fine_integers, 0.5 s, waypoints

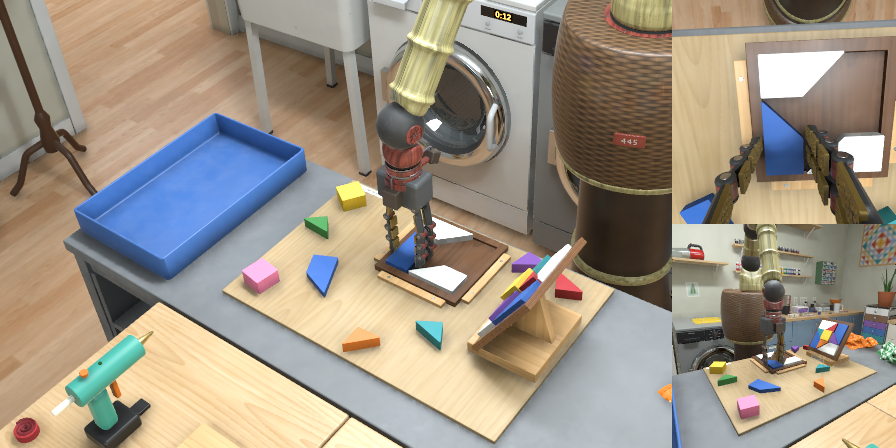R 542 -346 42, 0 0 -100, 30 95 0, 56. Camera 1734 113 1194, -68 -35 -64, -37 92 -10
54181,-34590,4204,-4768,-31044,-19,5569

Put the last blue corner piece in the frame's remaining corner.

54768,-35741,7369,-4358,-31092,-29,6269
